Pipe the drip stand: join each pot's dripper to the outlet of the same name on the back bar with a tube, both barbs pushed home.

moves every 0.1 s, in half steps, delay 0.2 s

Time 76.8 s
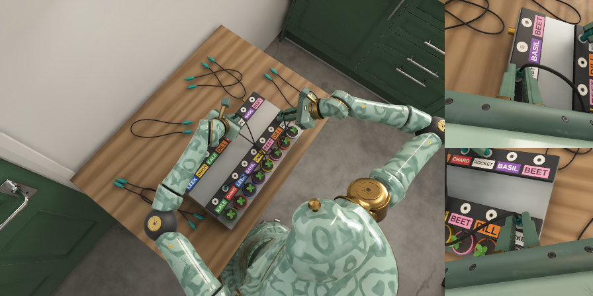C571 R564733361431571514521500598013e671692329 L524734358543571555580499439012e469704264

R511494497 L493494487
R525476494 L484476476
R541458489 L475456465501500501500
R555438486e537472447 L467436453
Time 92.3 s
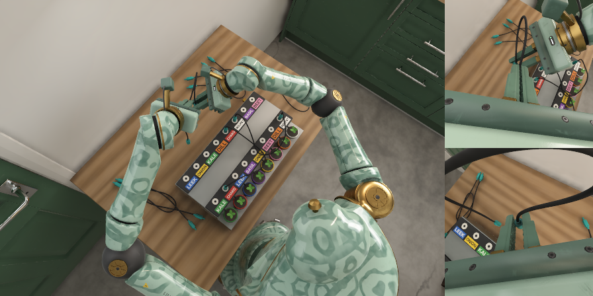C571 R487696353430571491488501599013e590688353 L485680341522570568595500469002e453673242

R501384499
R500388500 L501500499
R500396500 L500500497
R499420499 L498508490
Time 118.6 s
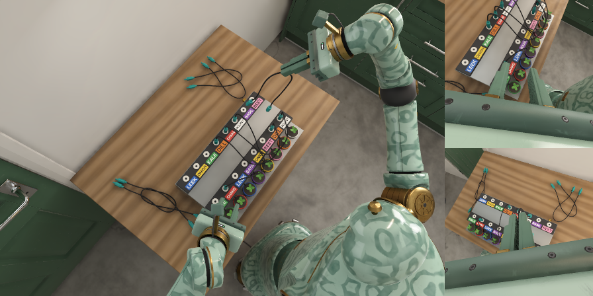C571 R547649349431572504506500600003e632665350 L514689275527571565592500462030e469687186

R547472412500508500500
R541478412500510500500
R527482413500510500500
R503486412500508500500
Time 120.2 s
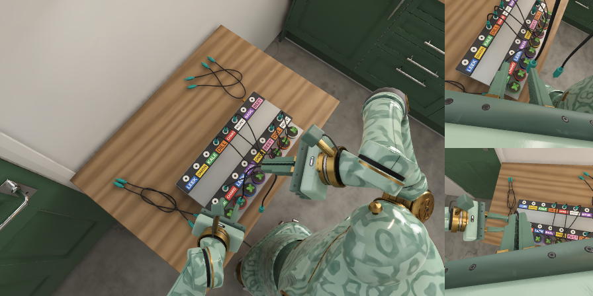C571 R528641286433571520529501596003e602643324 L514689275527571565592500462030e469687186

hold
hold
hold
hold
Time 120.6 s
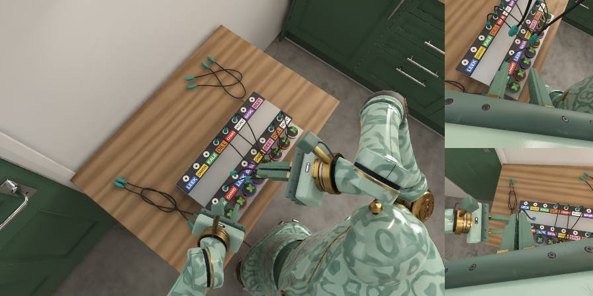C571 R527641285432571521530500596003e601643322 L514689275527571565592500462030e469687186

hold
hold
hold
hold
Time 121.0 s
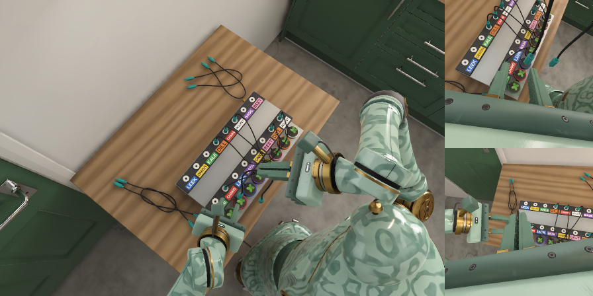C571 R527641285432571521530500596003e601643322 L514689275527571565592500462030e469687186

hold
hold
hold
hold
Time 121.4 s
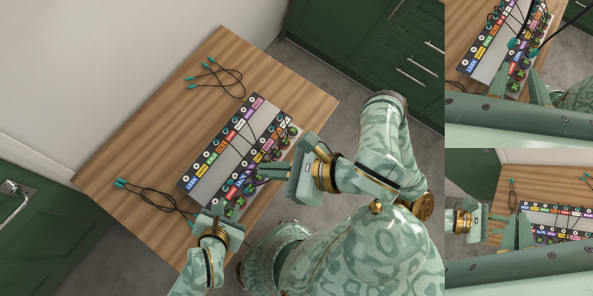C571 R527641285432571521530500596003e601643322 L514689275527571565592500462030e469687186

hold
hold
hold
hold
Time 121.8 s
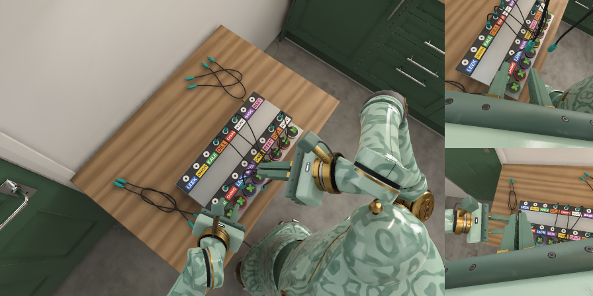C571 R527641285432571521530500596003e601643322 L514689275527571565592500462030e469687186

hold
hold
hold
hold
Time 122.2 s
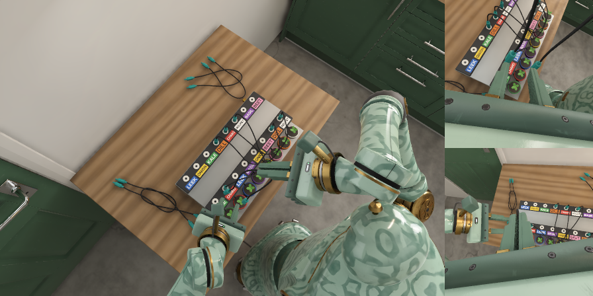C571 R527641285432571521530500596003e601643322 L514689275527571565592500462030e469687186

hold
hold
hold
hold
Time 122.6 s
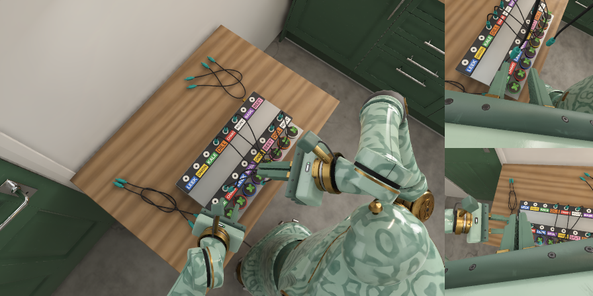C571 R527641285432571521530500596003e601643322 L514689275527571565592500462030e469687186

hold
hold
hold
hold
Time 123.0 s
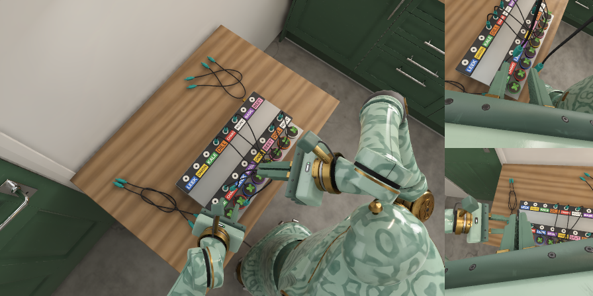C571 R527641285432571521530500596003e601643322 L514689275527571565592500462030e469687186

hold
hold
hold
hold
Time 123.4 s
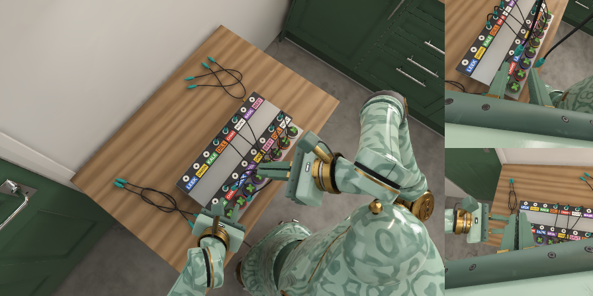C571 R527641285432571521530500596003e601643322 L514689275527571565592500462030e469687186

hold
hold
hold
hold
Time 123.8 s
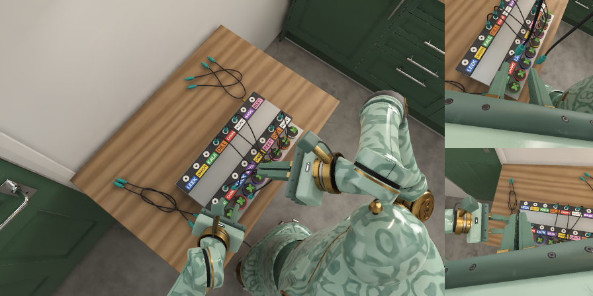C571 R527641285432571521530500596003e601643322 L514689275527571565592500462030e469687186

hold
hold
hold
hold
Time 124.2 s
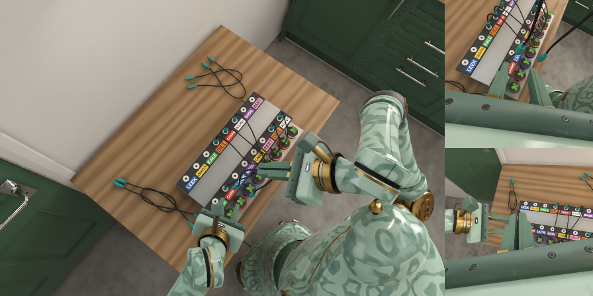C571 R527641285432571521530500596003e601643322 L514689275527571565592500462030e469687186

hold
hold
hold
hold
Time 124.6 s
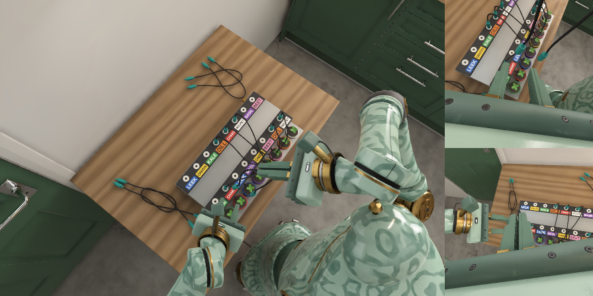C571 R527641285432571521530500596003e601643322 L514689275527571565592500462030e469687186

hold
hold
L505508510499500501500
L509518522497500506500
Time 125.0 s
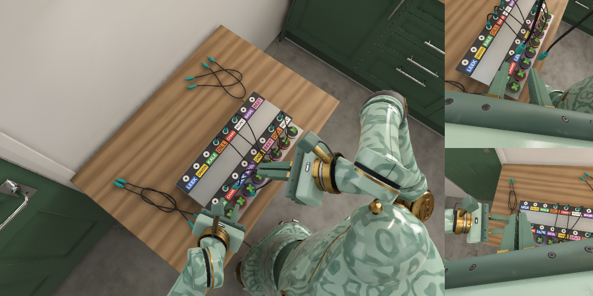C571 R527641285432571521530500596003e601643322 L514689275527571565592500462030e469687186

L515528536496500507500
L518530545496498507500
L520522546e496490554
L518508542
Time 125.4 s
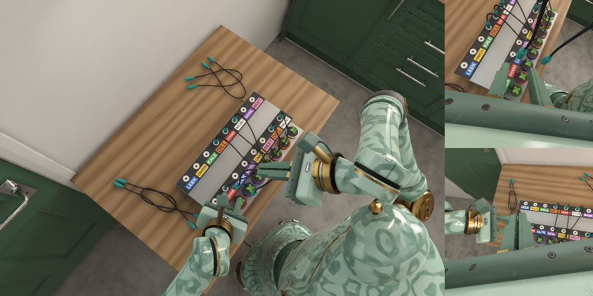C571 R527641285432571521530500596003e601643322 L517694282524573564592503462030e468687195

L514500529
L509500520
L505498510
hold
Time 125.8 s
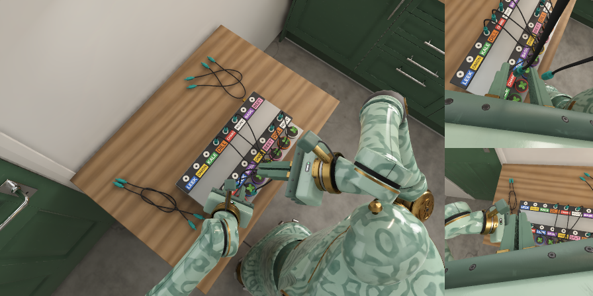C571 R527641285432571521530500596003e601643322 L520695289523574563593504462030e468685202

L501498499499500501500
L501500499499500501470
hold
hold
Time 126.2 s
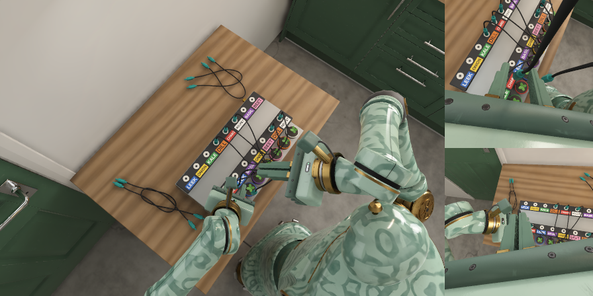C571 R527641285432571521530500596003e601643322 L520695289523574563593504462021e468685203

hold
hold
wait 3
R501500499 L500496500
R499504499 L492488500501500499500
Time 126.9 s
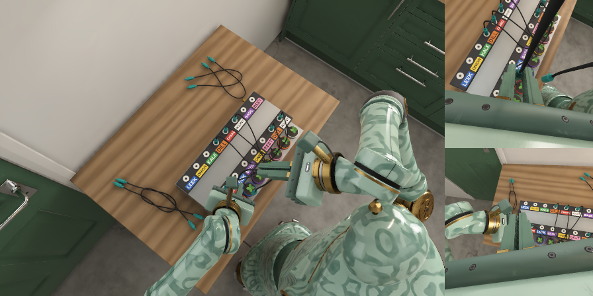C571 R527641285432571521530500596003e601643322 L520695289523574563593504462012e468685203

R494508497 L480474503503500497500
R486518495 L463454507504500496500
R480526492 L449434510503500494500
R477530492 L448418509503500494500
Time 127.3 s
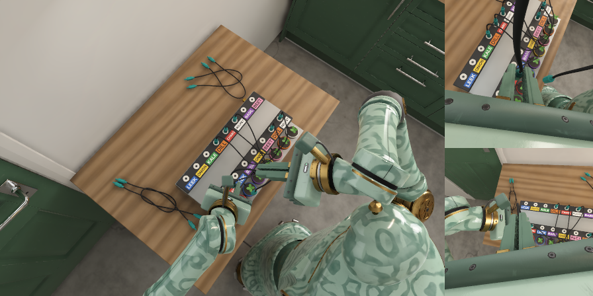C571 R526643285432571521530500596003e600644322 L516690290524573564593503462012e468684202

R477530492 L455408507504500496500
R477528492 L466400504
R479526494 L473394499
R483522495 L479392499500500500500
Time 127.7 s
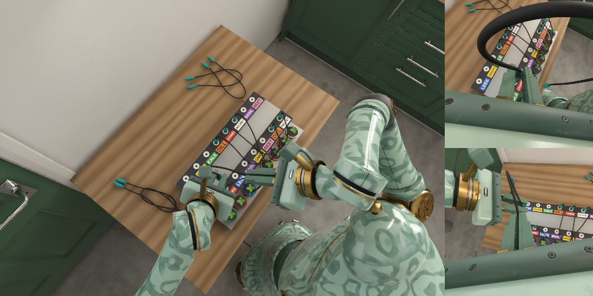C571 R520649284432571521530500596003e596647322 L506672292527571565593500462012e469677204

R490514496500500500527 L482394499
R497506497 L490394496
L498394493
L510398490
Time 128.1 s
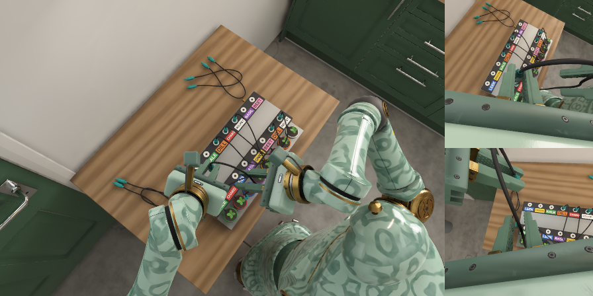C571 R518653283433571521530500595030e594649322 L502649292527571565592499462012e474664210

R503500500 L514408488
R508508497e496512507 L514430491
R517522494 L510454493
R527548492500498500500 L506478497
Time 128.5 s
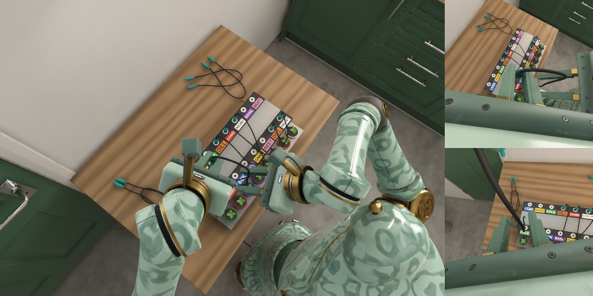C571 R518654283432571521530500595030e594650323 L504630289527571565593500462012e481650213

R531572493
R527592495500496500500
R516606498500494500500e504552539
R510614498500492500500e500560538
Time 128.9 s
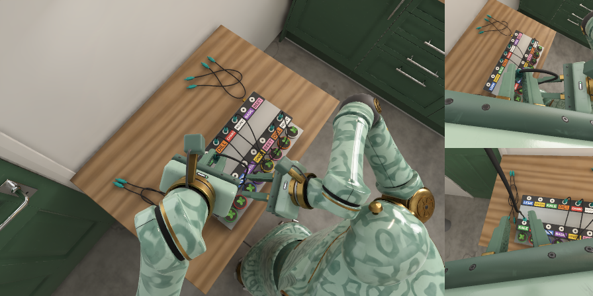C571 R524667282432570520528500596030e594658329 L504628289527571566593500462012e483648213

R507616501500494500500e502562535
R504614501499494499500e502560530 L500498500499500501500
R499610501500494497500e502550521
R492600500e502536516 L501498499
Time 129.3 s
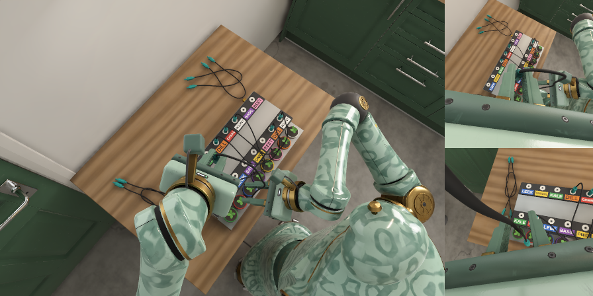C571 R525691282431570516523501597030e594670336 L504628289527571565593500462012e483648213

R484588502500498500500e500526508
R483562503500498500500e500516506
R489540503e499510501
R494518500
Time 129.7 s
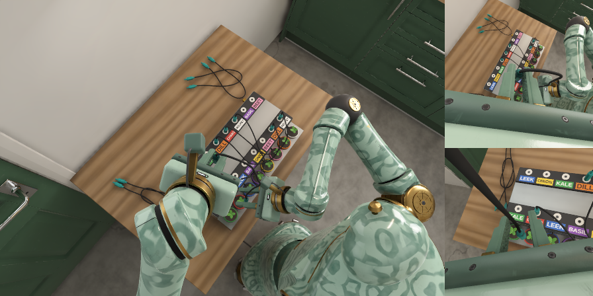C571 R522710282431571515521501598030e594676339 L504628289526571565593500462012e483648213

hold
hold
hold
hold
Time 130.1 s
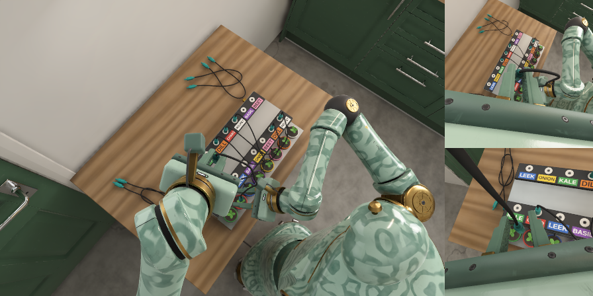C571 R521712283431571515521501598030e594677339 L504628289526571565593500462012e483648213

hold
hold
hold
hold
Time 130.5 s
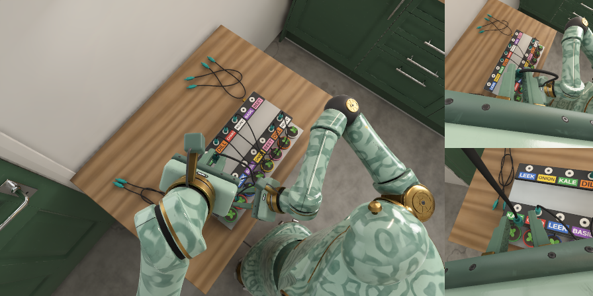C571 R521712283431571515521501598030e594677339 L504628289526571565593500462012e483648213

hold
hold
hold
hold
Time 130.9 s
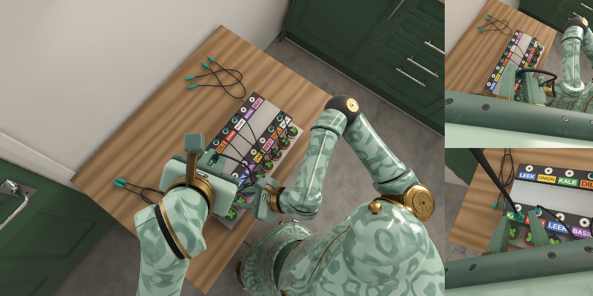C571 R521712283431571515521501598030e594677339 L504628289526571565593500462012e483648213

hold
hold
hold
hold
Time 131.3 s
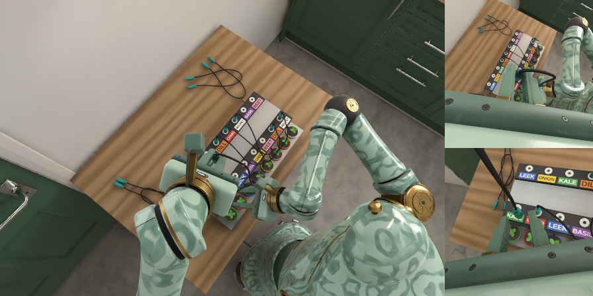C571 R521712283431571515521501598030e594677339 L504628289526571565593500462012e483648213

hold
hold
hold
hold
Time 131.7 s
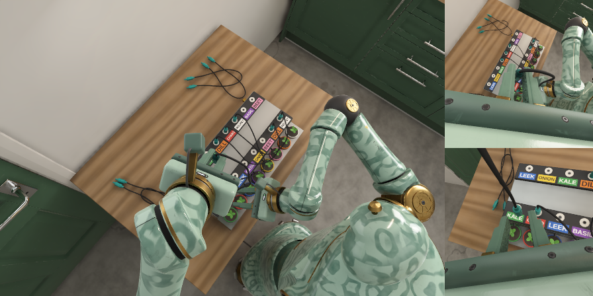C571 R521712283431571515521501598030e594677339 L504628289526571565593500462012e483648213

hold
hold
hold
hold
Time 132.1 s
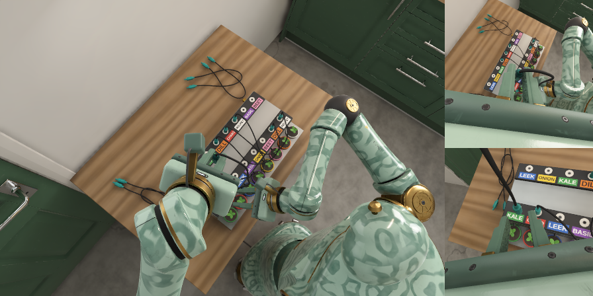C571 R521712283431571515521501598030e594677339 L504628289526571565593500462012e483648213

hold
hold
hold
hold
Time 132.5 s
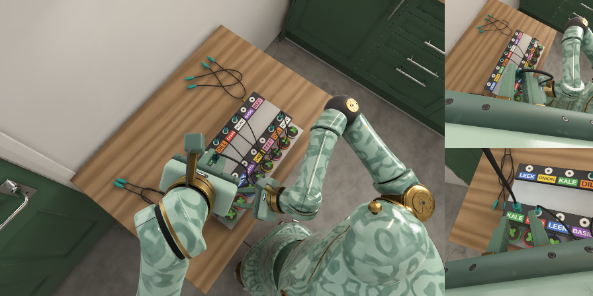C571 R521712283431571515521501598030e594677339 L504628289526571565593500462012e483648213

hold
hold
hold
hold
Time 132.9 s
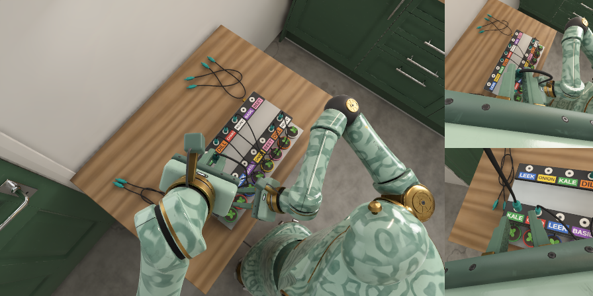C571 R521712283431571515521501598030e594677339 L504628289526571565593500462012e483648213

hold
hold
hold
hold
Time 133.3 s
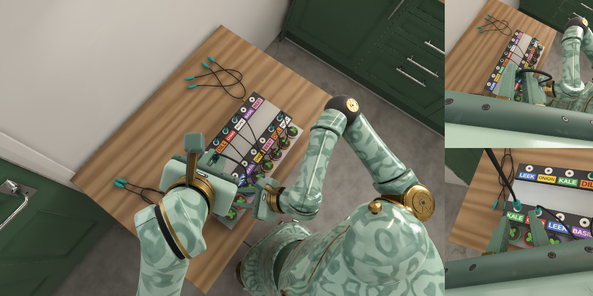C571 R521712283431571515521501598030e594677339 L504628289526571565593500462012e483648213

hold
hold
hold
hold
hold
